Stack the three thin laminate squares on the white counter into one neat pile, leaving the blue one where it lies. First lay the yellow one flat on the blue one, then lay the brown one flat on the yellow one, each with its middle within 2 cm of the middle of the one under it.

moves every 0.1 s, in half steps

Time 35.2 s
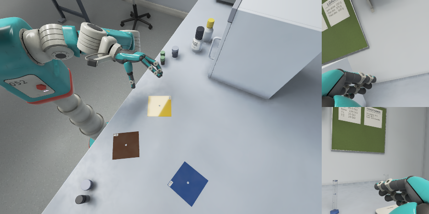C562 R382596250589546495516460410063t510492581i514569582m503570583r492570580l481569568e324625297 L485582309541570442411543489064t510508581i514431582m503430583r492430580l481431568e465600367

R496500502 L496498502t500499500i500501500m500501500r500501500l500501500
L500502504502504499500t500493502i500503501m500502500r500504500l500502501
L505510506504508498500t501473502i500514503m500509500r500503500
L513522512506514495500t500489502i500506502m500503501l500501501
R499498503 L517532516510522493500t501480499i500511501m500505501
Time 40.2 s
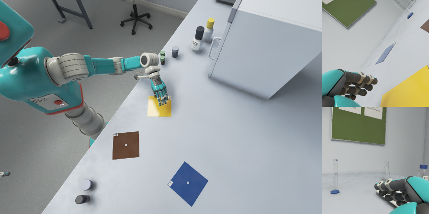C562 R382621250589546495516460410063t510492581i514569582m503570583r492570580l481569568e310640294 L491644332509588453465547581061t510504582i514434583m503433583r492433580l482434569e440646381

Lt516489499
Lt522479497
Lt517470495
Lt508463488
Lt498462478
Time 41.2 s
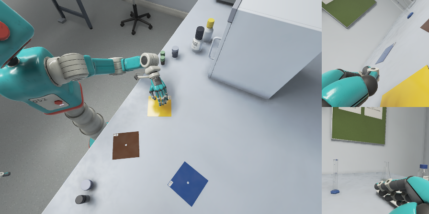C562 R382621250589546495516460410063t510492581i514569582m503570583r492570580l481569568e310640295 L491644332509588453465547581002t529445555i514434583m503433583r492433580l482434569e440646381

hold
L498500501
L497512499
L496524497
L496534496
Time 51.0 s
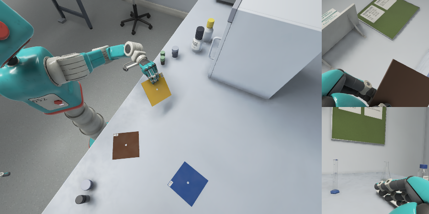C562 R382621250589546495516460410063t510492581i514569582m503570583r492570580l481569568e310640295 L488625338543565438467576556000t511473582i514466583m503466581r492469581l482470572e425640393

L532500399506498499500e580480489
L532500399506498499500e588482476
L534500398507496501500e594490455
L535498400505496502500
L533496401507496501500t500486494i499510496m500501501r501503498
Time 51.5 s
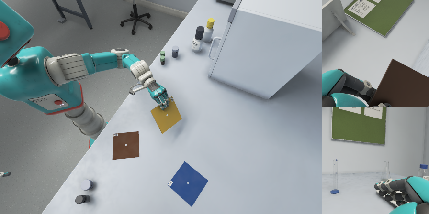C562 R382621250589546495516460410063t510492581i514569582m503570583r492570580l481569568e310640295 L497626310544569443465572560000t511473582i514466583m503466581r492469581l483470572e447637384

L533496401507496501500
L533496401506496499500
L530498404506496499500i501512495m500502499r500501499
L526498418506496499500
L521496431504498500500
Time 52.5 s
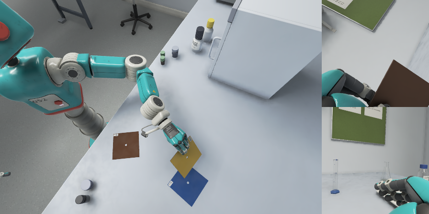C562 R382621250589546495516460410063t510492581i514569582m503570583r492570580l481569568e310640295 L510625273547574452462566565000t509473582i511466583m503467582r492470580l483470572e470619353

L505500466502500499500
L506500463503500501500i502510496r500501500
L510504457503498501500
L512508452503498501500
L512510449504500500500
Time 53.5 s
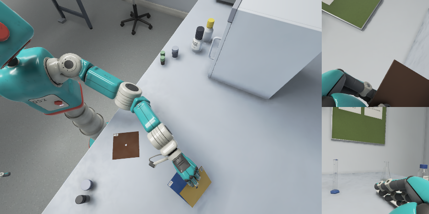C562 R382621250589546495516460410063t510492581i514569582m503570583r492570580l481569568e310640295 L516630252547577456461562567000t510473582i514466583m503467582r491469581l483470572e464623325

hold
hold
L497498504r501503499
L497500504500498500500
L495504503498496501500
L493510504496494502500
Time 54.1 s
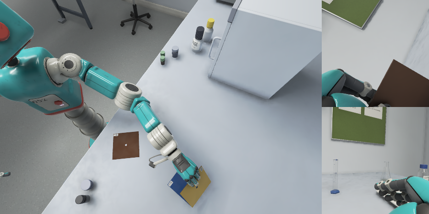C562 R382621250589546495516460410063t510492581i514569582m503570583r492570580l481569568e310640295 L516630253547577457459563567000t510473582i514466583m503467582r492470581l483470572e464624324

L493514504497492504500
L493516504499490503500
L495516503
L496512504
hold
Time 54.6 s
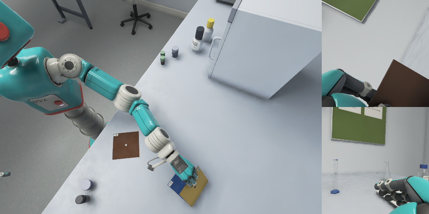C562 R382621250589546495516460410063t510492581i514569582m503570583r492570580l481569568e310640295 L516635253548577459455563564000t510473582i514466583m503467582r492470581l483470572e463627324

L497500504
hold
hold
hold
hold
L493498504
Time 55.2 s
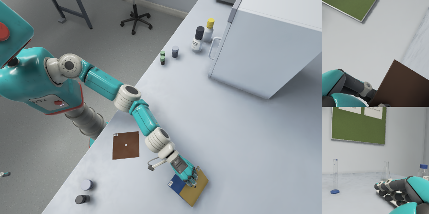C562 R382621250589546495516460410063t510492581i514569582m503570583r492570580l481569568e310640295 L516635253548577459455563564000t510473582i514466583m503467582r492470581l483470572e463627324

L493496504
hold
hold
L496498504498500501500l499499500
L494500505499498503500t500493498i500505499m500501500r500501499l500500499
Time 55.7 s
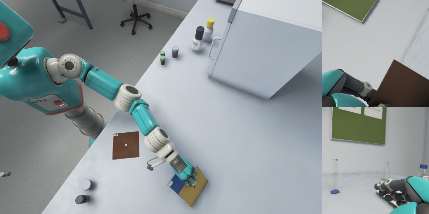C562 R382621250589546495516460410063t510492581i514569582m503570583r492570580l481569568e310640295 L515635253548577458454563563000t510473582i514466583m503467582r492470581l483470572e463627325

L493502508500496504500t500501500i500499500m500499500r500499500
L489506510501494506500t500502500i500498500m500497500r500497500l499497501
L484510513499492507500t500504500i500496500m500495500r500495500l498494502
L481518516500490509500t500511500i500486500m500488501r499485500l498487502
L482524518501490511500t500511500m500489501r500487500l498483500
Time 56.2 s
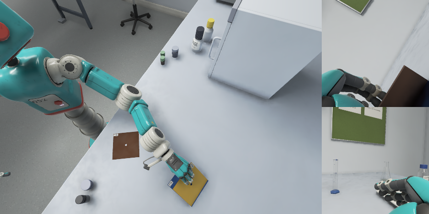C562 R382621250589546495516460410063t510492581i514569582m503570583r492570580l481569568e310640295 L512639256545581462446559560015t510482583i514457583m503458582r491459581l482463574e463630327

L483528515501490511500i500492499r501492499l500488499
L487528513498492510500t500503499r501495500l499491498
L488526513500492509500l500495499
L489524510499492507500m499499500
L492520506501494506500r500499500
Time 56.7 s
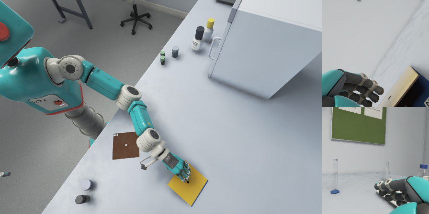C562 R382621250589546495516460410063t510492581i514569582m503570583r492570580l481569568e310640295 L509646258541584465437554555025t510487582i514452582m503453583r492452581l481451573e462635329

L494512505
L491506509
L487500513498500501500
L483498515
L479494517
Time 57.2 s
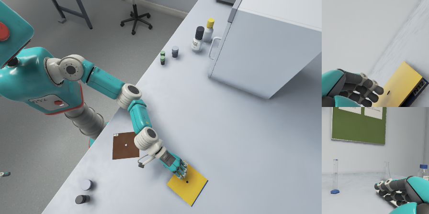C562 R382621250589546495516460410063t510492581i514569582m503570583r492570580l481569568e310640295 L507647261540585465435553555025t510487582i514452582m502452583r492452581l482450573e461637332

L479480517
L483466515t500499500
L487464513
L488470511
L490482507
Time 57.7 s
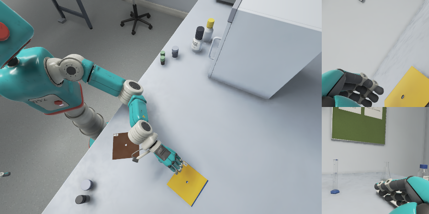C562 R382621250589546495516460410063t510492581i514569582m503570583r492570580l481569568e310640295 L503640264540585465435553555024t510486582i514452582m502452583r492452581l482450573e463636336

hold
L499498503
hold
L497498504t500507500i500494500m500493500r500493500l500493500
L489498510500506500500t500519500i500482500m500481500r500484500l500486498
L479500517501512502500r500484500l500487497
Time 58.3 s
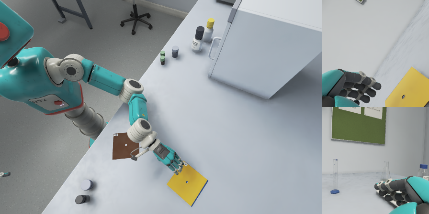C562 R382621250589546495516460410063t510492581i514569582m503570583r492570580l481569568e310640295 L502640265539585464437553557048t510498582i514440583m502440583r492441581l481440572e464635337

L464502527502522504500r500489499
L451502536502530504500l500496498
L445502541500534504500
L441502543500536504500
L438502542500538504500
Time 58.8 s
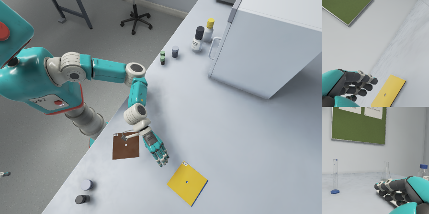C562 R382621250589546495516460410063t510492581i514569582m503570583r492570580l481569568e310640295 L488641274524586456454551573061t510505582i514434582m502433583r492433580l482435570e467631354

L437504540503538505500
L438506542503538505500
L441504543503538505500
L443502542502536504500
L443502542500536504500
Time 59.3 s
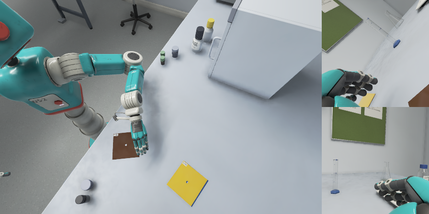C562 R382621250589546495516460410063t510492581i514569582m503570583r492570580l481569568e310640295 L472642284505588452480548586061t510505582i514434582m502433583r492433580l482435570e463629368

L444502539500534504500
L450502534502532504500
L462502526502524504500
L475500517501516502500
L488500511500508500500
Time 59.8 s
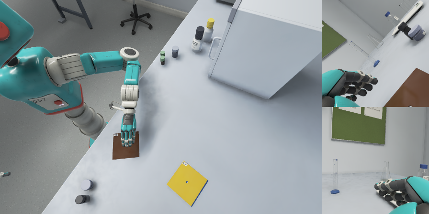C562 R382621250589546495516460410063t510492581i514569582m503570583r492570580l481569568e310640295 L462643291492588453498547588061t510505582i514434582m502433583r492433580l482435570e459630375

hold
hold
L498498501
hold
Lt508494500
Lt518484499
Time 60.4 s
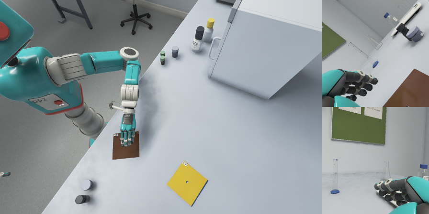C562 R382621250589546495516460410063t510492581i514569582m503570583r492570580l481569568e310640295 L461643291491588453498547588058t515501582i514434582m502433583r492433580l482435570e459630375

Lt521476498
Lt515467493
Lt505462484
Lt496465475
hold
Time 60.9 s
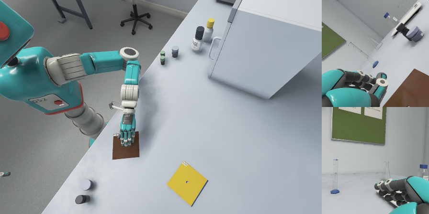C562 R382621250589546495516460410063t510492581i514569582m503570583r492570580l481569568e310640295 L461643291491588453498547588007t531451563i514434582m502433583r492433580l482435569e459630375

Lt497490488
Lt501496494
Lt504498495
hold
Lt502499498
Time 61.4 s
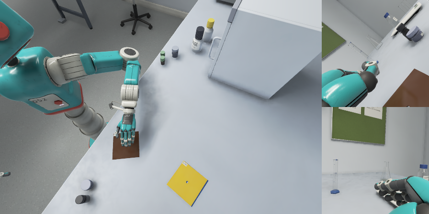C562 R382621250589546495516460410063t510492581i514569582m503570583r492570580l481569568e310640295 L461643291491588453498547588000t533443551i514434582m502433583r492433580l481434569e459630375

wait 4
L501500502
hold
hold
hold
L498518501
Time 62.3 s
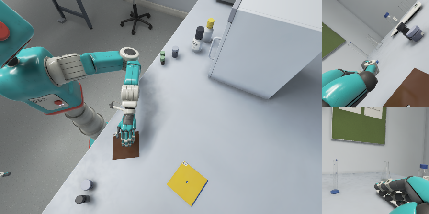C562 R382621250589546495516460410063t510492581i514569582m503570583r492570580l481569568e310640295 L462643291491588453498547588000t533443551i514434582m502433583r492433580l481434569e459630375

L498536501
L498542501
L496542502
L496536502
L499528503
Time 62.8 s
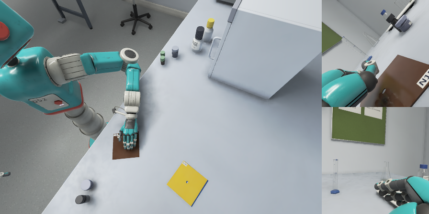C562 R382621250589546495516460410063t510492581i514569582m503570583r492570580l481569568e310640295 L461653291491588453498547588000t533443551i514434582m502433583r492433580l481434569e458632376

L500514513500498500500
L502504530501494502500
L505502554501490502500m500504501
L506502575500484500500m500505501e438514554
L508500588502482499500m500506501e415528554
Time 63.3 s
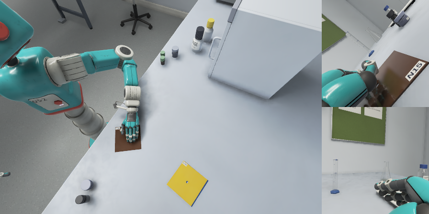C562 R382621250589546495516460410063t510492581i514569582m503570583r492570580l481569568e310640295 L463655301494587452492548588002t533443551i514432582m503430582r492432580l481434569e449634384

L508500592502482499500e406528545
L508502592503480501500e402528532
L509502594503480501500m500503501e403528517
L509502594501480502500e413514515
L509502594501482502500e427498514
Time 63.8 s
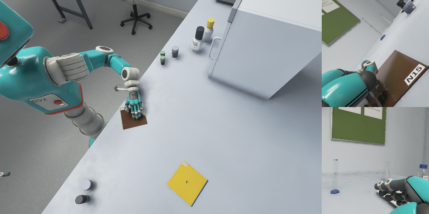C562 R382621250589546495516460410063t510492581i514569582m503570583r492570580l481569568e310640295 L465655325503588452476547585002t533443551i514432582m503430582r492432580l481434569e424641392

L509502594502482499500m500505500e437488512
L509502594502480499500
L509502594503480501500
L511502593503480501500i499501501m499504501e462504495
L510502591501482502500e471508492
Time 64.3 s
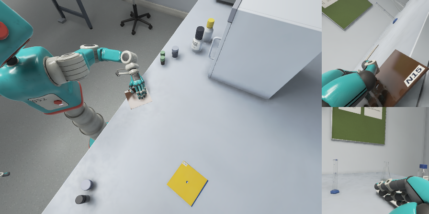C562 R382621250589546495516460410063t510492581i514569582m503570583r492570580l481569568e310640295 L468655349512588454462547580003t533443551i514432582m503430582r492432580l481434569e409639394

L508502588501482502500
L506502571501486502500i500503501m500505501
L505502549500490500500
L503502528
hold
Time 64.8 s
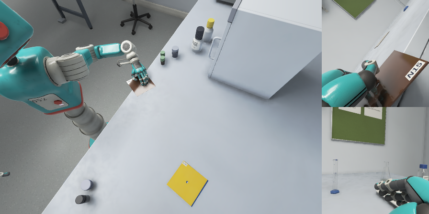C562 R382621250589546495516460410063t510492581i514569582m503570583r492570580l481569568e310640295 L469655364517587454454548575003t533443551i514432583m503430582r492432580l481434569e406639393

hold
hold
L499480503497500499500t505513513i499511500m500513500r500514501l501507503e499502498
L498458505492500493500t497529525e500508496
L492460511485500488500t477544528i500509499m500512500r500511500l500507502e495522485
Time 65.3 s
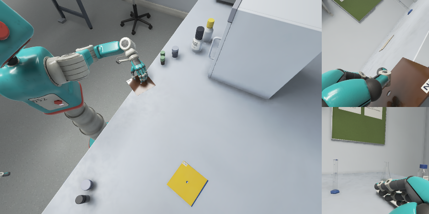C562 R382621250589546495516460410063t510492581i514569582m503570583r492570580l481569568e310640295 L469650364520585451456552573010t535462570i513443583m503442582r492445581l482440571e406639393

L484472517478502484500t473536518i500503500m500505500l500505501e491534473
L479484520475502481500t479520506i501500500m500499500l500504500e490538467
L477492521474502479500t493508500i500503500m500502500e491538464
L477494521474502479500t497503500e495536464
L479496520474502479500t497502500e501532466
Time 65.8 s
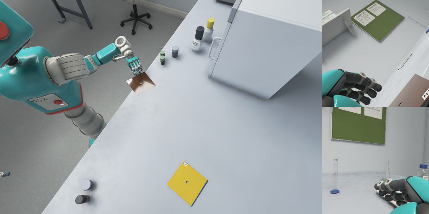C562 R382621250589546495516460410063t510492581i514569582m503570583r492570580l481569568e310640294 L464646369532567433468575558034t510490582i514447583m503446583r492447580l482445572e404649385

L483510515478502484500t499501500e506530468
L488522511486502489500e511528468
L495528507493500495500e514524470
L499530503e515518477
hold
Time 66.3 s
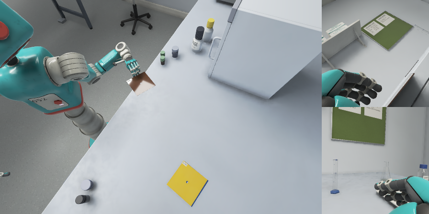C562 R382621250589546495516460410063t510492581i514569582m503570583r492570580l481569568e310640295 L462651370537557427474582551034t510491582i514447583m503447583r492447580l482445572e407656377

L501506502
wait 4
L501500502
hold
L501500502
hold
hold
Le496496506
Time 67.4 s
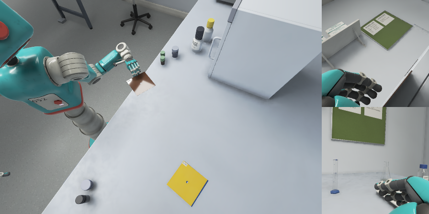C562 R382621250589546495516460410063t510492581i514569582m503570583r492570580l481569568e310640295 L462652370536558427474582552034t510491582i514447583m503447583r492447580l482445572e407656376

Le486486516
Le479478526
Le479474529
hold
hold
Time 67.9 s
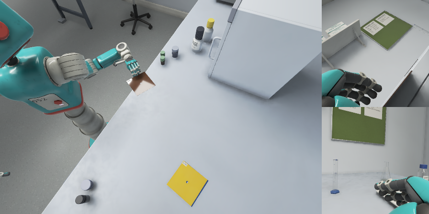C562 R382621250589546495516460410063t510492581i514569582m503570583r492570580l481569568e310640294 L462652370536558427474582552034t510491582i514447583m503447583r492447580l482445572e403651381

hold
L510500488t500495500i500505500m500505500r500505500l500506500
L517498476e514516484
L520496472t500495500i500505500m500505500r500505500l500506500e521522476
L519492475499500498500t500496500i500505500m500505500r500505500l500506500e522522478
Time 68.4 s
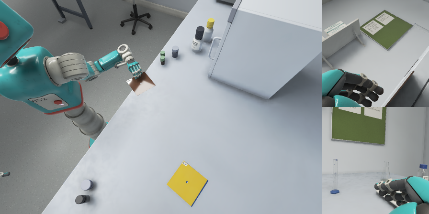C562 R382621250589546495516460410063t510492581i514569582m503570583r492570580l481569568e310640295 L465651366536558427474582552025t510487582i514452583m503452583r492452580l482451572e405654378

L514486484t500496500i500505500m500505500r500505500l500505500e517514485
L505482493t500495500i500505500m500505500r500505500l500505500e512508492
L502480499t500495500i500505500m500505500r500505500l500505500e509504496
L501480502t500495500i500505500m500505500r500505500l500505500e510502497
L501480502t500495500i500506500m500505500r500505500l500505500e511502499
